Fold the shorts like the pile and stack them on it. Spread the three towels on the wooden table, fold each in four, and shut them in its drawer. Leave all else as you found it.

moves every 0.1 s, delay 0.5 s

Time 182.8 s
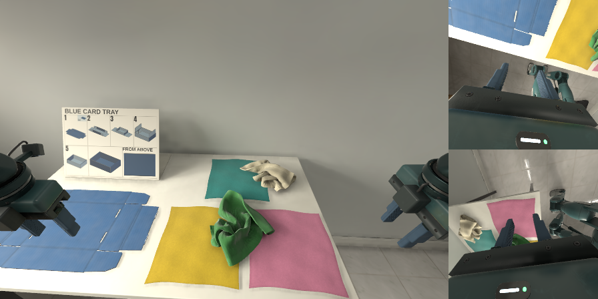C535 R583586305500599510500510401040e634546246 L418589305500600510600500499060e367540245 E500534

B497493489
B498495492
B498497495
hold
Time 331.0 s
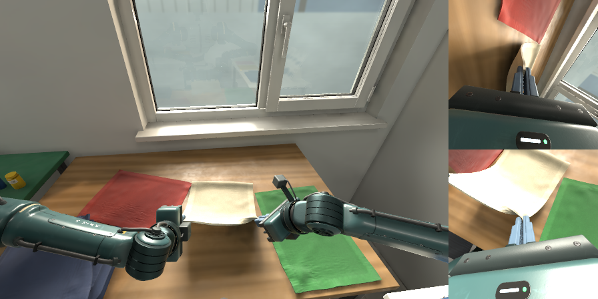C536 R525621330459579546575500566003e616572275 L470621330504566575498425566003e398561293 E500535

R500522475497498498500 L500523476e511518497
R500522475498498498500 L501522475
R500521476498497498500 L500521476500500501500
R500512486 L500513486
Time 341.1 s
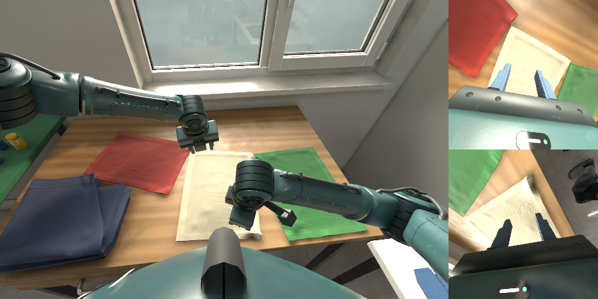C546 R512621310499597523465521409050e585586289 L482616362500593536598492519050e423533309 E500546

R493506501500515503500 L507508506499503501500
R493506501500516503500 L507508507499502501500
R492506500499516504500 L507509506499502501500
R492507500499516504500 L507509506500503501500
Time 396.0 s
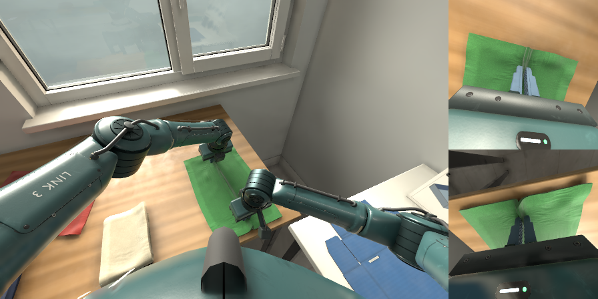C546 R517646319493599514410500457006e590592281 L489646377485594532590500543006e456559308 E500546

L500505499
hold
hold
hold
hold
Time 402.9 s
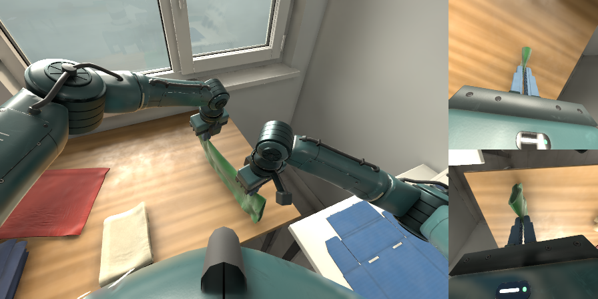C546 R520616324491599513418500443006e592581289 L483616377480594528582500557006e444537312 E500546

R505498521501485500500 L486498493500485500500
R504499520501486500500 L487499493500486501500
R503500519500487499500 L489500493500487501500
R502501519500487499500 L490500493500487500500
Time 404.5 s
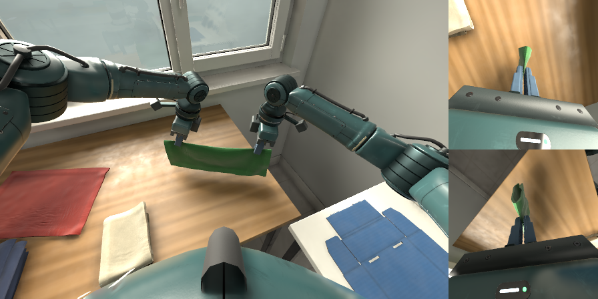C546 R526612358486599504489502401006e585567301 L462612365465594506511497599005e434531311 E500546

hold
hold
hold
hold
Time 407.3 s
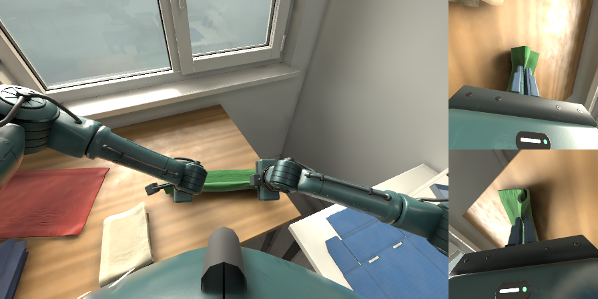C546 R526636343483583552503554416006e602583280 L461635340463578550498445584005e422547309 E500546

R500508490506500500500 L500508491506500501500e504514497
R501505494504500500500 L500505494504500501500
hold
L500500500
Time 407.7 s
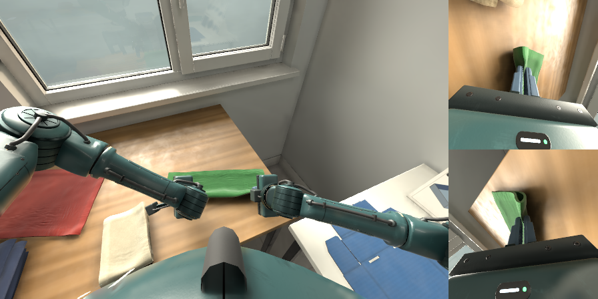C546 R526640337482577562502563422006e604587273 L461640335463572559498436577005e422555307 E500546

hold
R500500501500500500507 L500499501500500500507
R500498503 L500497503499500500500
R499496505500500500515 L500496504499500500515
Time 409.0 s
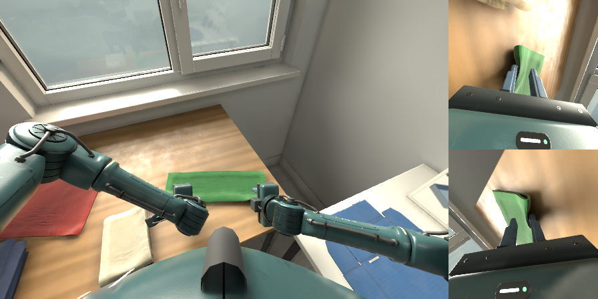C546 R526642335482571569502570429026e604590270 L461641333462566564498430571026e422560306 E500546

R500495486500500500505 L501495486499501500505
R501494490498500500500 L501493491496504500500
R502493495496500500500 L501492496493508500500
R503491499495501500500 L502491499491510501500
R502490500495501500500 L502490501490511501500
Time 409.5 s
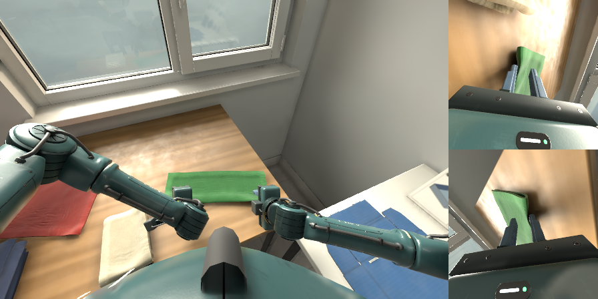C546 R526641332482571569502570429026e605590268 L461641330462567564498430571026e422560306 E500546

R503488501494500500500 L503487503489512501500e489474501
R505486501494500500503 L503485504489512501503e489473500
R506485501494501500500 L503485504489512501500e489473499
R506484502494501500500 L503485504489512501503e489474498
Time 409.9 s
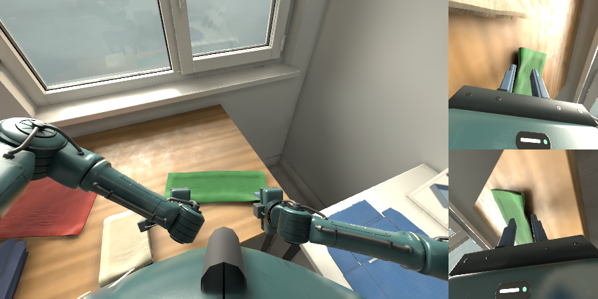C546 R527637328483574565502566425031e607588268 L462637326469572561506437577031e418556306 E500546

R506483502495501500500 L504484504489512501500e489477497
R507484502495501500505 L504484504489512501500
R507485502494501500500 L504488504489512501500
R507486502494501500500 L504493505489512501504
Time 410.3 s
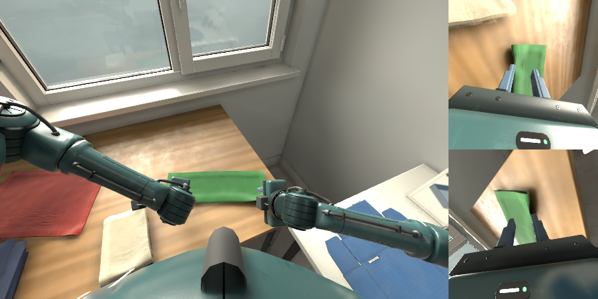C546 R529632329483579559501560420034e609585270 L463632327477581555520449584034e415547306 E500546

R507486502495500500500 L506494506490513501500
R508487502495500499503 L508495506491513501504
R510487503496501499500 L511497507492514501500
R511487503497501499500 L513500508494515501503
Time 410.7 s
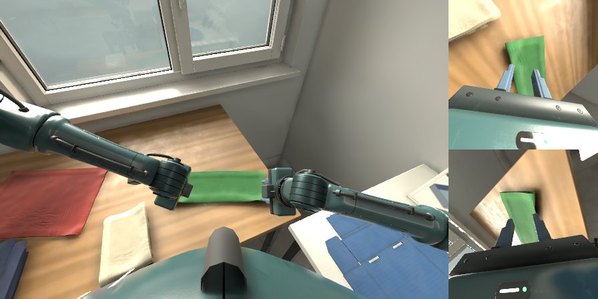C546 R532625329483583553500554416039e611580273 L465625329485589544537464586037e410537305 E500546

R511487503497500499500 L516500510495515501500
R512487503497500499503 L520500511494515501503
R513488503497500499500 L523500511494515501500e521499508
R512489503497500499500 L523500511495515501503
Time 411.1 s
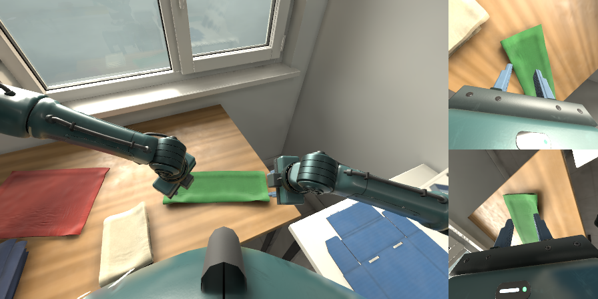C546 R535619330484587546500547412042e612576275 L468623332491594532554478581045e410532304 E500546

R512489504497500498500 L522500511495516501500
R511490503497500498503 L522500511494516501503
R511491503497500499500 L520500510494515501500
R510491502497500499500 L517500508495515501503
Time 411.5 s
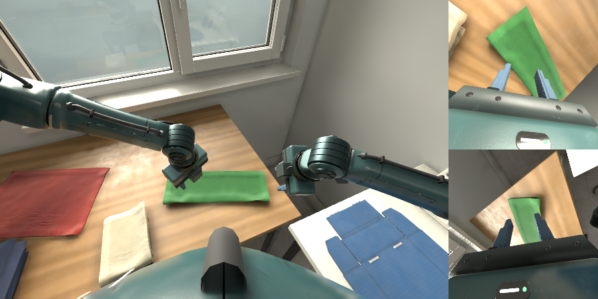C546 R540613331486590542500543410045e615572275 L476623336496597525571486568051e415531306 E500546

R508493502497500499500 L514500506495515501500
R507494502497500499500 L511501505495515501500
R506494502 L508504504495514501500
R505495501500500500505 L505508503496512501500
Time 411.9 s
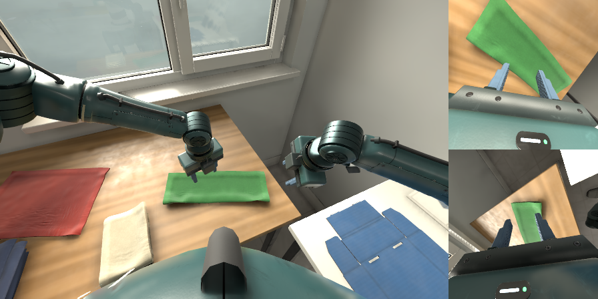C546 R545608333488592538501538408048e617568275 L486623341499599517586492551057e423532309 E500546

R505496502 L504512502496512500500
R504496502 L504515501496512500500
R502497501500500500497 L503518501496512500500e510511501
R501498501 L502518500497511500500e510510501
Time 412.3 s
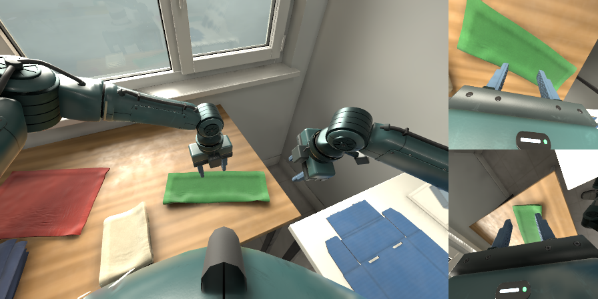C546 R549605334489593534502534406048e618565275 L492624344500600508596498528060e430537311 E500546

R501499501 L500511500498507500500e504508500
Le501503500
hold
hold
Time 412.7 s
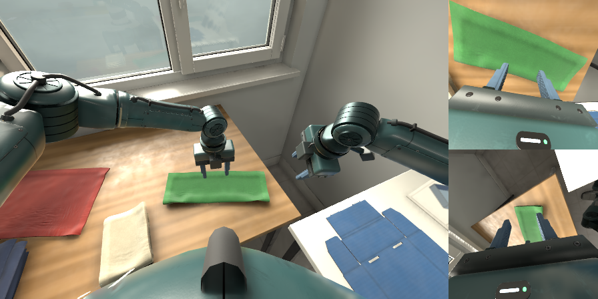C546 R551603334489593534502535406053e619564275 L493629345500600502599499512060e433541311 E500546

hold
hold
hold
L503507503
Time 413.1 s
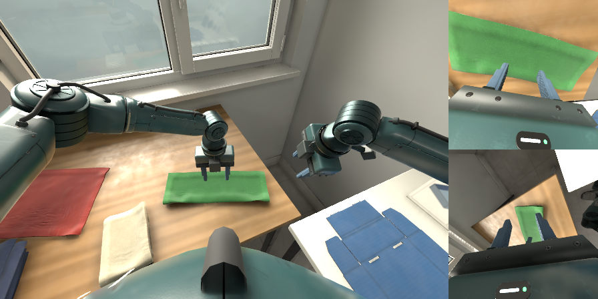C546 R551603334489593534502534406050e619563275 L493633345500600499600500503060e435544311 E500546

L506514505
R500500500 L506518503501500501500
L503517502
L501518501
L500517501
L500510500
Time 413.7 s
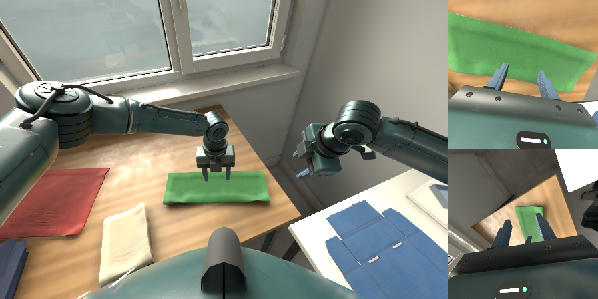C546 R551603334489593534502535406050e619563275 L494635346500600499600500503060e436545311 E500546

L500503500
hold
hold
hold
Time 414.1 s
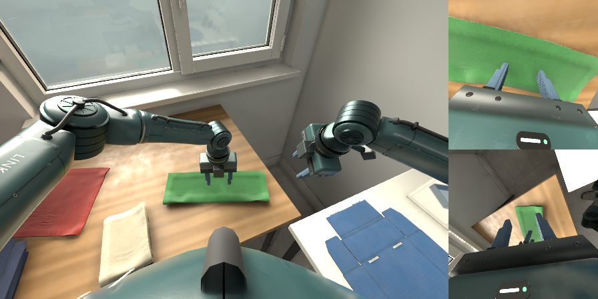C546 R551603334489593534502534406050e619563275 L495643346499600500600501503060e440551311 E500546

L500501500
L500504500
L500505500
L500505500
L500505500
L500505500
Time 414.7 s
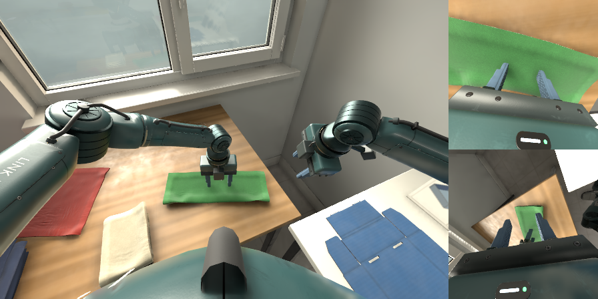C546 R551603334489593534502534406050e619563275 L496644346500600500600500503060e441553311 E500546

L500506500
L500505500500500500490
L500505500500500500490
hold
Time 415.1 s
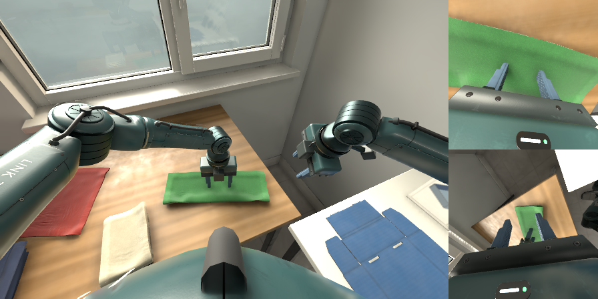C546 R551603334489593534502535406050e619563275 L496646347500600500600500503060e441554311 E500546

L499504499
L499505499500500500490
hold
L499504499499500500493
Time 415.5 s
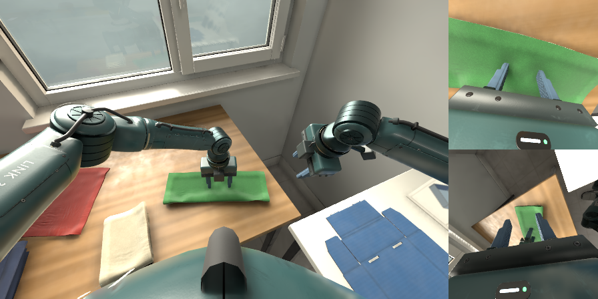C546 R551603335489593534502535406050e619564275 L496647347500600501600500503054e442554311 E500546

L499505499
L499505499500499500491
L499505499500500500490
L499505499499500500492
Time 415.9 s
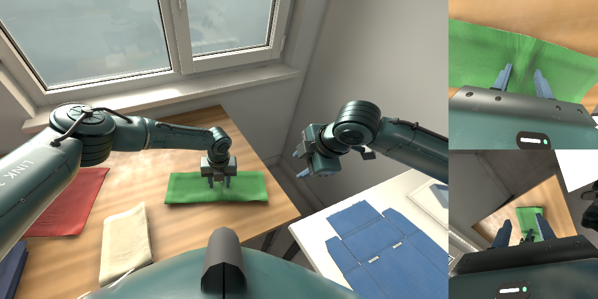C546 R551603334489593534502535406050e619563275 L496647347500600501600500503042e442554311 E500546

hold
L500505499500500500490
L500505499500500500490
L500505499500500500493
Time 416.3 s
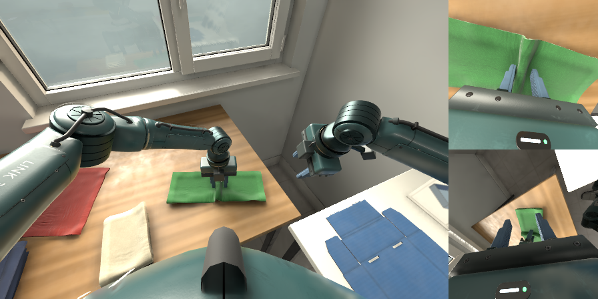C546 R551603334489593534502535406050e619563275 L496646347500600501600500504028e441554311 E500546

hold
L501505499500500500494
L501505499499500500494
L501505499499500500494
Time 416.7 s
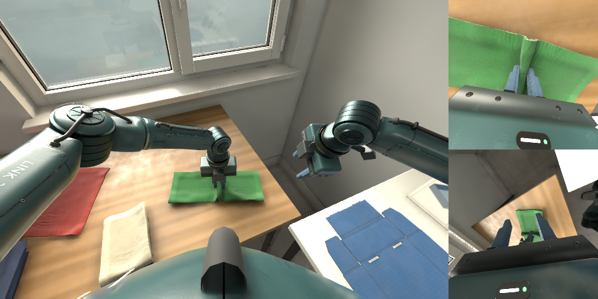C546 R551603334489593534502535406050e619563275 L495647347500600501600500504015e441555311 E500546

hold
hold
hold
hold
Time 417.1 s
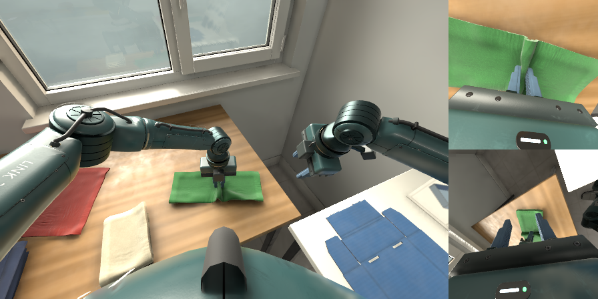C546 R551603335489593534502535406050e619563275 L495647347500600501600500504012e441554311 E500546

hold
L500502499500501499500
L500498499
L501493499
L501488499
L500482500
L500477500
L500474500
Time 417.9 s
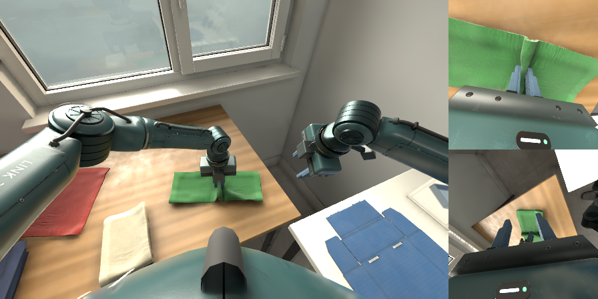C546 R551603334489593534502535406050e619563275 L495646347500600500600500503012e441554310 E500546

L499473500
L500471500e494480501
L500471500e496478501
L500472500
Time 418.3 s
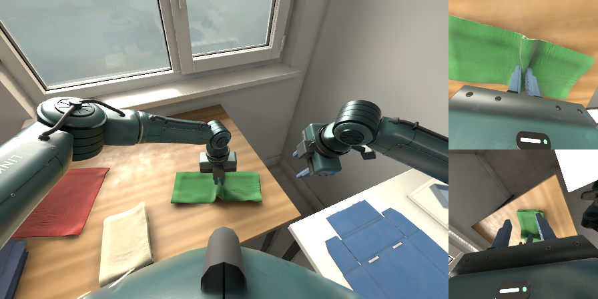C546 R551603334489593534502534406050e619563275 L496640347500600500600500503010e439551311 E500546

L500473500
L500476500
L499480500
L499483500500499500500
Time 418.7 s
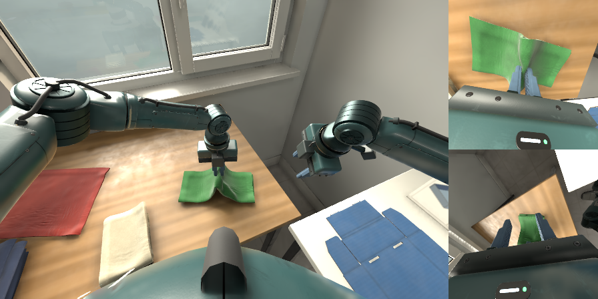C546 R551603334489593534502534406050e619563275 L496627346501600500600499503010e436543312 E500546

L497484500500497500500
L495485500500494500500
L492486500500490500500
L489486501499487500500
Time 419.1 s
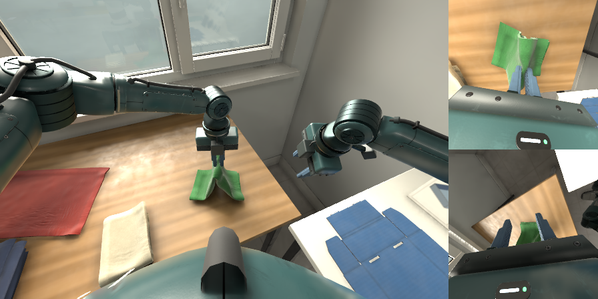C546 R551602334489593534502535406050e619563275 L495616346500600500600500503010e434536311 E500546

L488486501499485500500e490489497
L486488500500484500500e490488497
L486490500500483501500e489490496
L487491500499483500500e489493496
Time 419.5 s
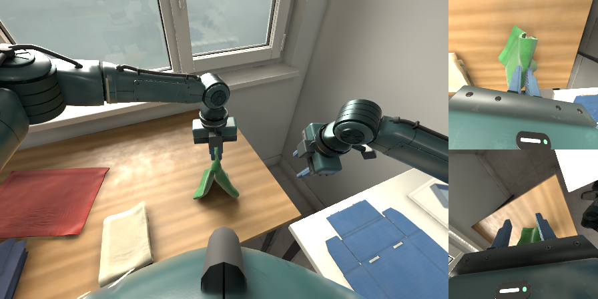C546 R551602334489593534502534406050e619563275 L494609346500600500599500510010e432532311 E500546

L487492500499484500500
L486492501500484500495
L487493501500483500500
L487495500500483500500
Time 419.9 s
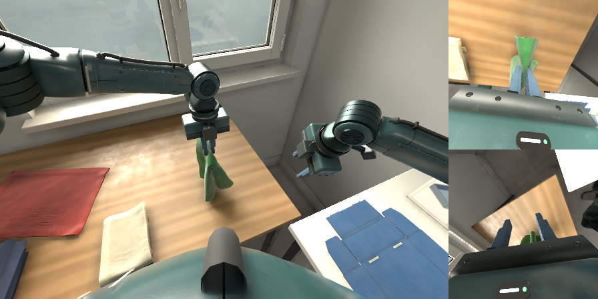C546 R551603334489593534502535406050e619563275 L488603347500600500594499533010e427528310 E500546

L487496500500484501500
L487496500500484501500e492494496
L488498500500483500500e492494496
L488499500500483500500e491497496
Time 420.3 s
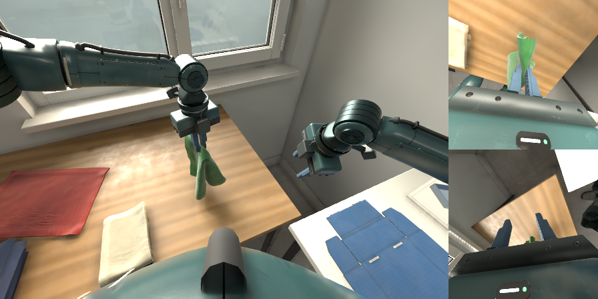C546 R551603334489593534502534406050e619563275 L482599347501600500583499556009e422525308 E500546

L488500500499484500500e491498496
L488500500500485500500e492497496
L489500499500485500500e492498496
L490500499500485500500e492499496
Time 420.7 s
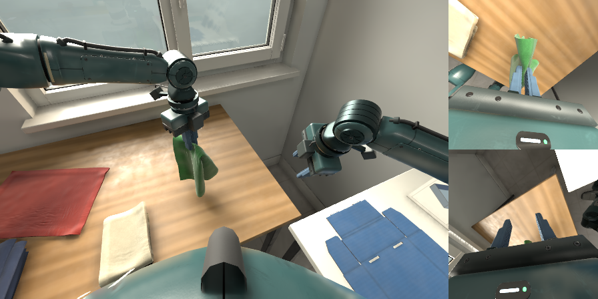C546 R551603334489593534502535406050e619563275 L476598347500600500566500575008e417523306 E500546

L489500500500485500500e493497496
L489500500500484500500
L490500499501484499500
L490501499501485499500
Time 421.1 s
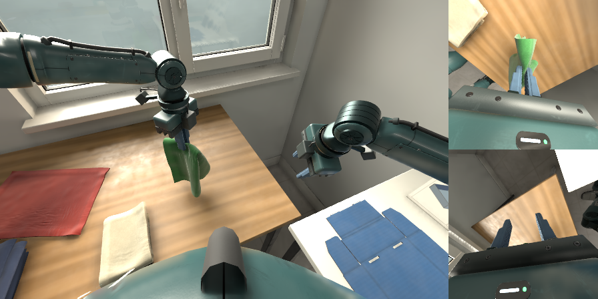C546 R551603334489593534502534406050e619563275 L471598347500600500546500589008e414522304 E500546

L489501499500485500500
L489501500500485500500
L490501499501485500500
L490502499501485501500e495496496
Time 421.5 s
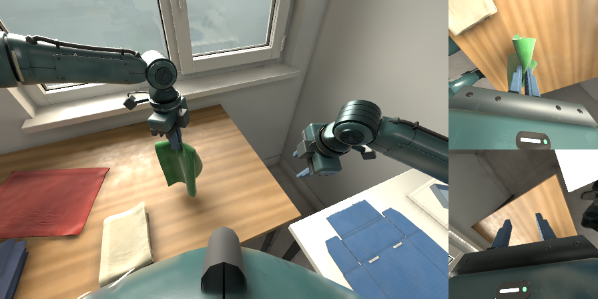C546 R551603334489593534502534406050e619563275 L466598346500600501523499597008e410521302 E500546

L490502500501485501500e496495496
L491502500501485500500
L491502499501485500500
L490502499501485500500
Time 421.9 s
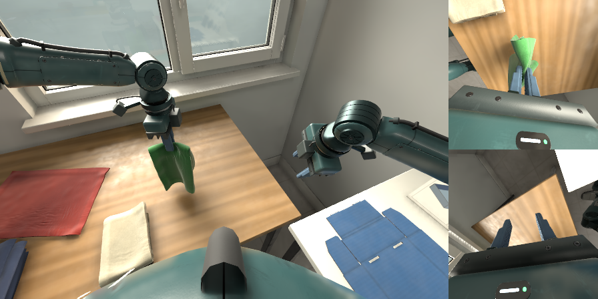C546 R551603334489593534502534406050e619563275 L462598346501600502501498600008e406521300 E500546

L491503499501486500500
L495502499500492500500
hold
L500500500
